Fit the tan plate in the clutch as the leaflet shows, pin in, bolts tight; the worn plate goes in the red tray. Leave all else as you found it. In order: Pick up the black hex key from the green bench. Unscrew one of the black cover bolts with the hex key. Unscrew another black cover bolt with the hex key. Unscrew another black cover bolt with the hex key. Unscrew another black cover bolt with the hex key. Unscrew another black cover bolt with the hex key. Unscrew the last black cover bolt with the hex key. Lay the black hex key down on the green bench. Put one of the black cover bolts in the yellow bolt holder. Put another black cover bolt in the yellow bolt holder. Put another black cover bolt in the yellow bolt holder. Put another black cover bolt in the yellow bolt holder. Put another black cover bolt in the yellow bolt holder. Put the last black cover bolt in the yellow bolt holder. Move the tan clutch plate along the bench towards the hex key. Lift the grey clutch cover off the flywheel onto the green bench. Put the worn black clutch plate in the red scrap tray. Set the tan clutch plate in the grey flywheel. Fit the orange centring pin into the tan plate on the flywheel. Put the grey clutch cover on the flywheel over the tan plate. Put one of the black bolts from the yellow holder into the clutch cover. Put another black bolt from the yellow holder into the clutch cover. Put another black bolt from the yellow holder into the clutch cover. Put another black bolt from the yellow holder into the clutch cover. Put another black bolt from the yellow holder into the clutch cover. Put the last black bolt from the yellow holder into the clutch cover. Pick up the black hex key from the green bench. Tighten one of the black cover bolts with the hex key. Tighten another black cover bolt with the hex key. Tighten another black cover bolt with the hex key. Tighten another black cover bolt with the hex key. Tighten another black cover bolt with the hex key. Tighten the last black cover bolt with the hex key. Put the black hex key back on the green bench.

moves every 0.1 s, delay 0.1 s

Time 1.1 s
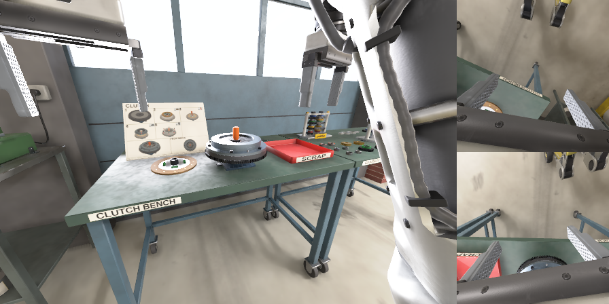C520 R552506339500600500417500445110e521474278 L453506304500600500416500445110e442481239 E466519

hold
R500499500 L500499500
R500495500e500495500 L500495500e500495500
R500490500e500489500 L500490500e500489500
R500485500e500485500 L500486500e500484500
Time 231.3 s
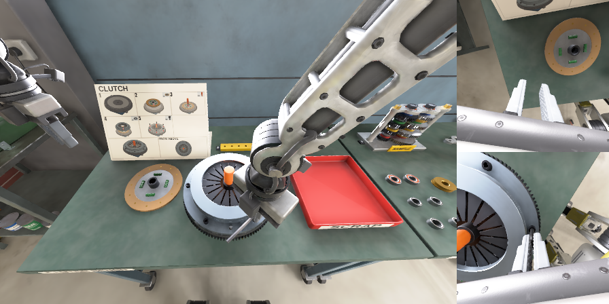C545 R515591285500600500570500428005e548472275 L395568324500600500594500465024e374533258 E500545

R501501500500485499500
R501501500500485499500
R501501500500485500500
R501501500500485500500
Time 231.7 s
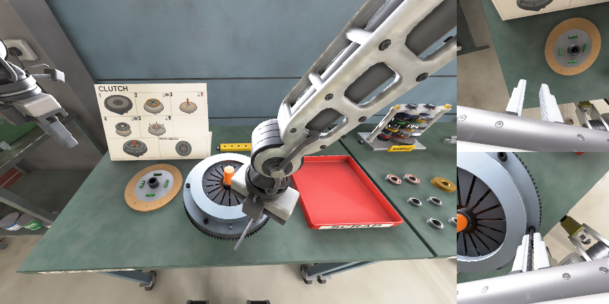C545 R515591285500600500584500446005e550473276 L395568324500600500594500465024e374533258 E500545

R501501500500485500500
R501502500500485500500
R501502500500485500500
R501502500500486500500
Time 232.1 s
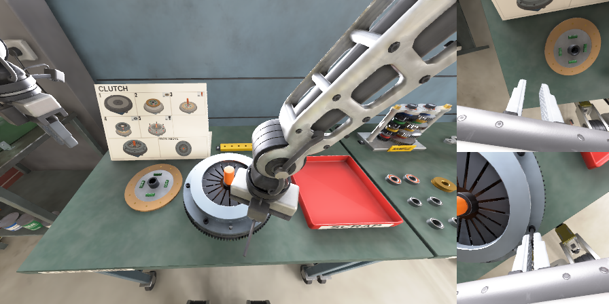C545 R515591285500600500594500466005e553474278 L395568324500600500594500465024e374533258 E500545

R501502500500490500500
R501502500500493500500
R501502500500494500500
R501502500500495500500e504504504
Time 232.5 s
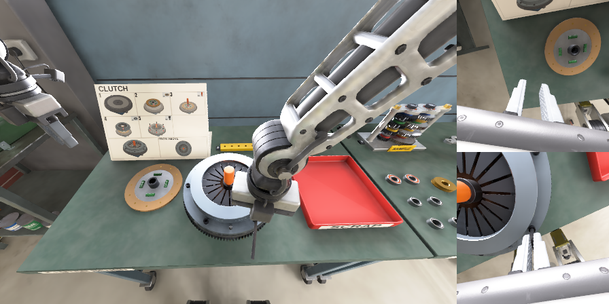C545 R516591285500600500598500480005e555475279 L395568324500600500594500465024e374533258 E500545

R501502500500495500500e504504504
R501502500499495500500e502503503
R501502500499491500500
R501502500500487500500
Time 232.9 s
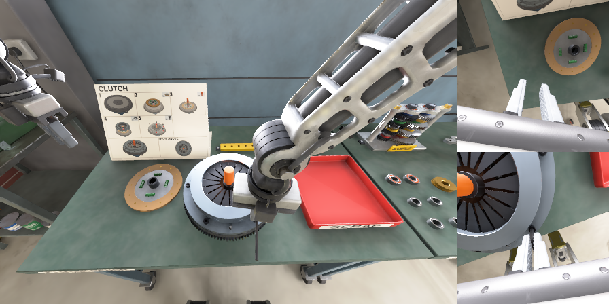C545 R516591284500600500599500488005e557476280 L395568324500600500594500465024e374533258 E500545

R501502500500485500500
R501502500500485500500
R501502500500485500500
R501502500500485500500
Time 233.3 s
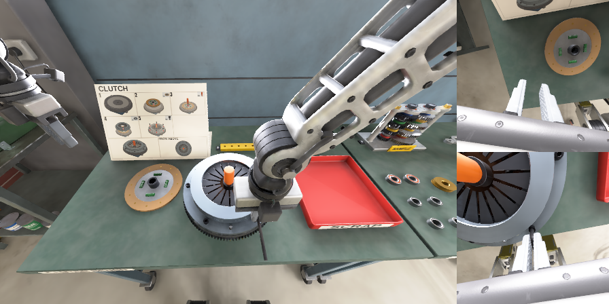C545 R516591284500600500600500508005e559477281 L395568324500600500594500465024e374533258 E500545

R501502500500485500500
R501502500499487500500
R500503500499496499500
R500503499500504499500
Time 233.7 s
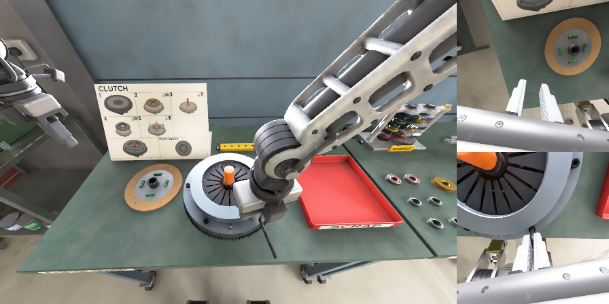C545 R516590285499600500596500529005e561479282 L395568324500600500594500465024e374533258 E500545

R500504499500504500500
hold
R500503500499501500500
hold
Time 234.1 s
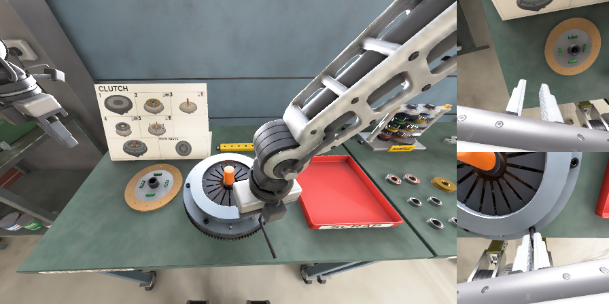C545 R516591285500600501597500526005e560478282 L395568324500600500594500465024e374533258 E500545

hold
R500499499
R500496499
R500497499500503500500
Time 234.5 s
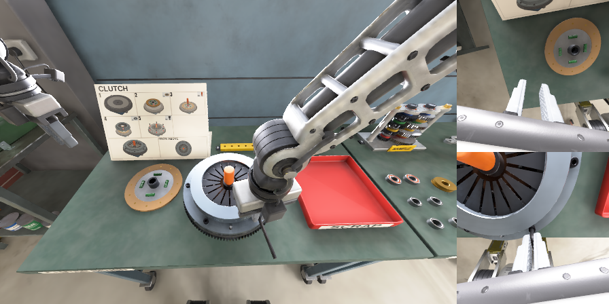C545 R516590284500600500597500525005e561478282 L395568324500600500594500465024e374533258 E500545

R500500499500505500500
R500502499
hold
hold
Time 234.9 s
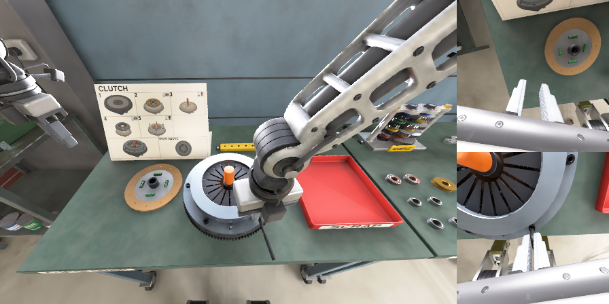C545 R516590284500600500598500521005e560478282 L395568324500600500594500465024e374533258 E500545

hold
R501501500
R501502501500499500500
R500502501500494500500
R500502501500488500500
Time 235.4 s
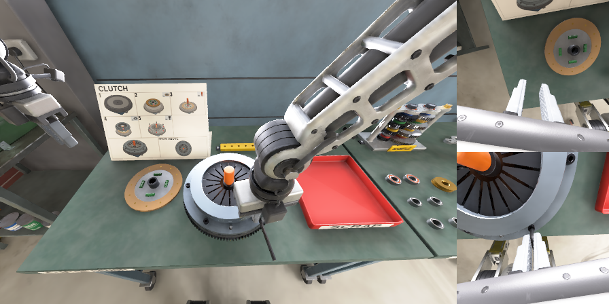C545 R517590284500600500597500524005e561478282 L395568324500600500594500465024e374533258 E500545

R501502501500485500500
R501502500500485500500
R501502500500485500500
R501502500500485500500
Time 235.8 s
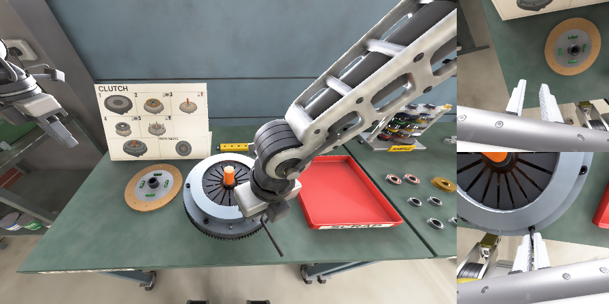C545 R517590284500600500589500545005e563480283 L395568324500600500594500465024e374533258 E500545

R501502500500485500500
R501502500499485500500
R501502501499485500500
R501502501500485500500
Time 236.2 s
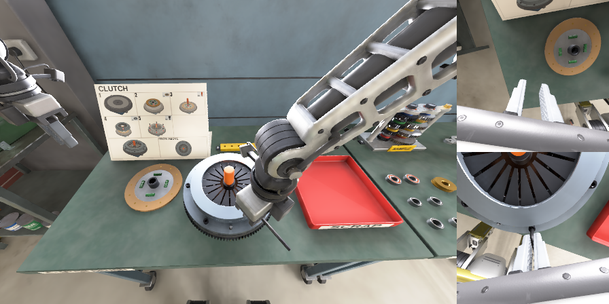C545 R517590285500600500577500564005e566482285 L395568324500600500594500465024e374533258 E500545

R501502500500485500500
R501502501500485500500
R501502501499485500500
R501502501500485500500
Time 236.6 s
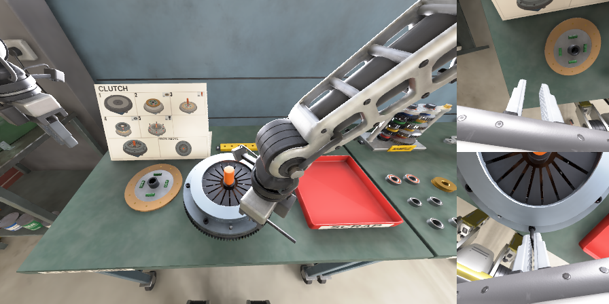C545 R518590285500600500561500579005e568484286 L395568324500600500594500465024e374533258 E500545

R501502501500484500500
R501502501500484500500
R501503501500485500500
R501503501500485500500
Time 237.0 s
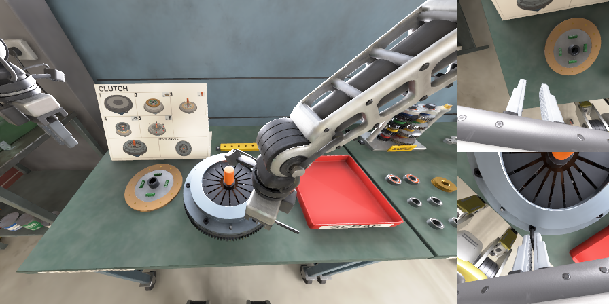C545 R518590285499600500541500591005e570486287 L395568324500600500594500465024e374533258 E500545

R501503501500485499500
R500503501500485499500
R500503501499485500500e500503502
R501503501499485500500
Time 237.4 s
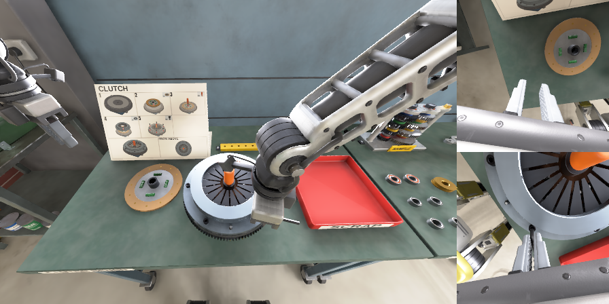C545 R518590286500600500520500598005e571487288 L395568324500600500594500465024e374533258 E500545

R501503501500485500500
R500503501500485500500
R500503502500485500500
R500503502500486500500
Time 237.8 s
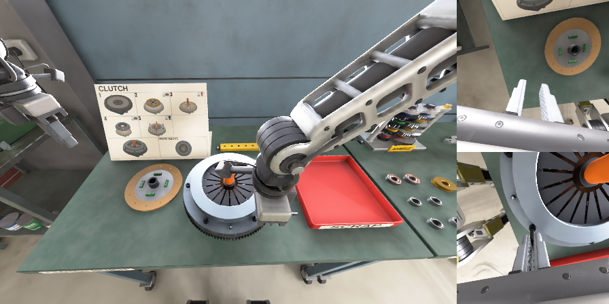C545 R518590286500600500498500600005e573488288 L395568324500600500594500465024e374533258 E500545

R500504501500495500500
R500504501500504500500
hold
hold
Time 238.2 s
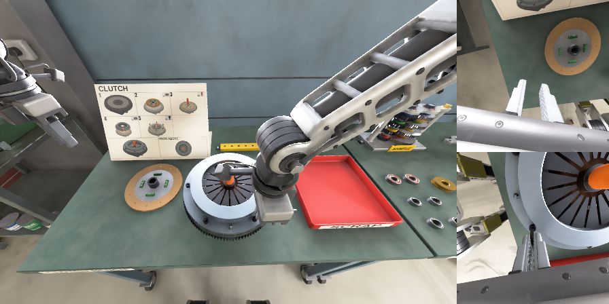C545 R518590286500600500496500600005e573489289 L395568324500600500594500465024e374533258 E500545

R500500501
R500496501500501500500
R500497500500503497500
R500500499501504495500
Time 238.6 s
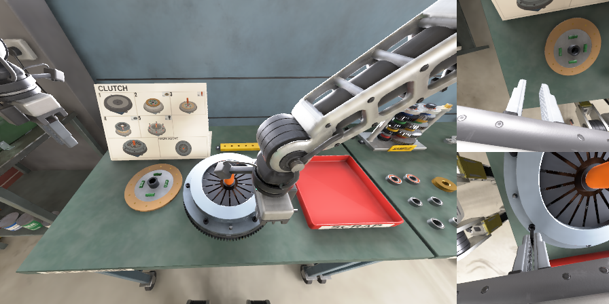C545 R518589286502600500498501600005e572488288 L395568324500600500594500465024e374533258 E500545

R500501500501503496500
hold
R500500500
hold
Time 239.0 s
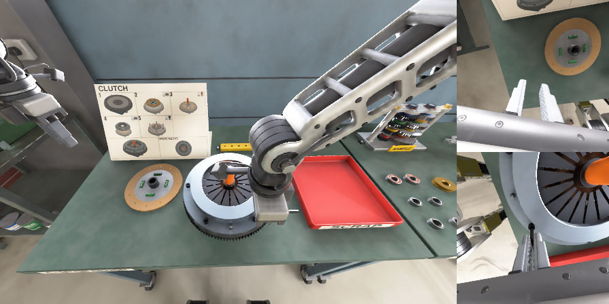C545 R518590286505600500501500600005e570487288 L395568324500600500594500465024e374533258 E500545

hold
R500501500
R500503500499499500500
R500503500499494500500
R500502501500489500500
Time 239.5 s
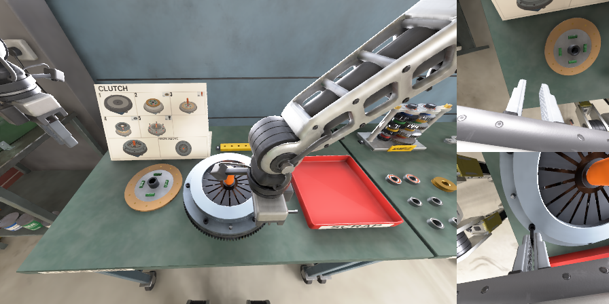C545 R518590286505600500497500600005e570488289 L395568324500600500594500465024e374533258 E500545

R500502501500489500500
R500502501500493500500
R500502500500495500500
R500502500500495500500
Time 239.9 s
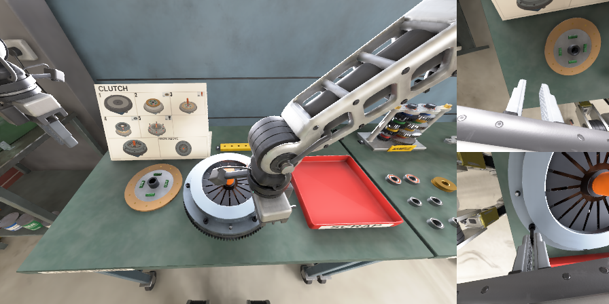C545 R518590286505600501485500599005e570489289 L395568324500600500594500465024e374533258 E500545

R500502500500494500500
R500502501500494500500
R500502501500491500500e499500501
R500502501500488500500
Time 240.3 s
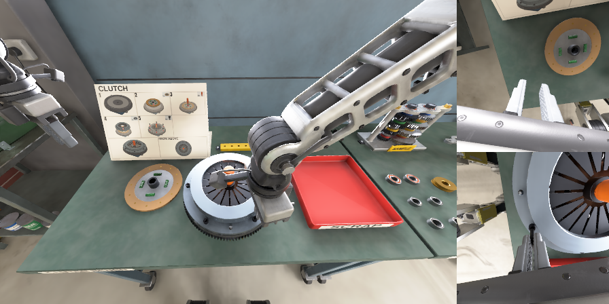C545 R518590286505600501475500597005e570489290 L395568324500600500594500465024e374533258 E500545

R500502501500489500500
R500502501500493500500
R500502501500495500500
R500502501500495500500
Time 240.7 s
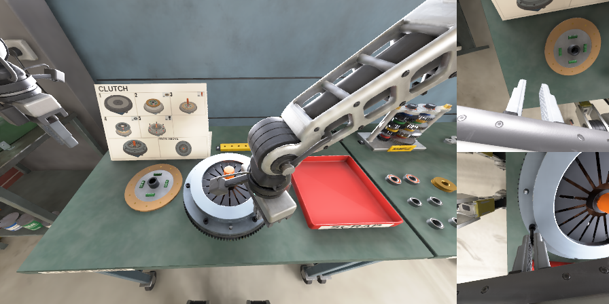C545 R518590287505600501463501593005e571490290 L395568324500600500594500465024e374533258 E500545

R500502501500495500500
R500502501500494500500
R500502501500491500500
R500502501501487500500
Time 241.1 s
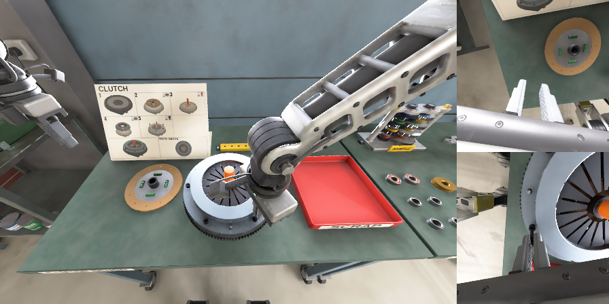C545 R518590287505600501456501590005e571490290 L395568324500600500594500465024e374533258 E500545

R500502502501485500500
R500502502500485500500
R500502502500485500500e501501501
R500502502500485500500
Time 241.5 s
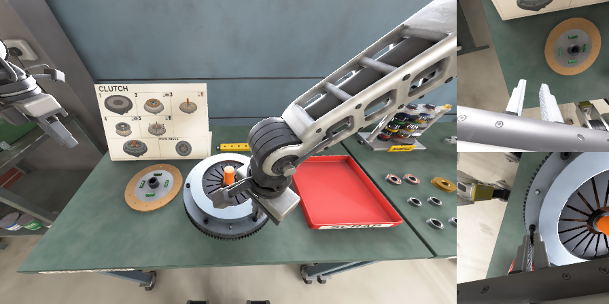C545 R517590287504600503436500577005e572491291 L395568324500600500594500465024e374533258 E500545

R500502502500485500500
R500502502501485500500
R500502502501485500500
R500502501500485500500
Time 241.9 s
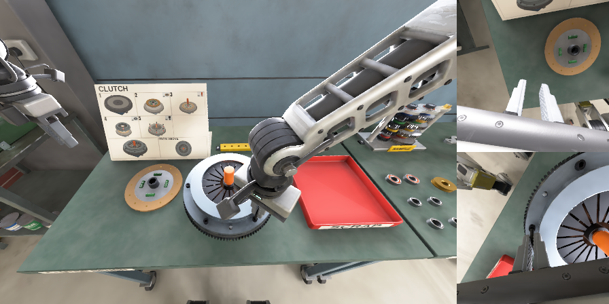C545 R517590287503600504420500560005e573492291 L395568324500600500594500465024e374533258 E500545

R500502501500485500500
R500502501500485500500
R500502502500485500500e499500500
R500503502501485500500
